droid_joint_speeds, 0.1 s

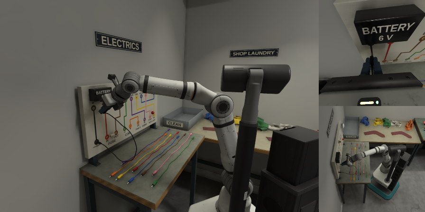R joints -70 12 69 -30 56 40, 360 562 297, 61 48 -63, 62 -79 0, 10. Torso joints 231. Base. Camera -420 597 492, 90 -37 -23, -38 -93 0

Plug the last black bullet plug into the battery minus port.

[0.00, 0.00, 0.00, 0.00, 0.00, 0.00, 1.00, 0.000, 0.000, 0.000, 0.00]
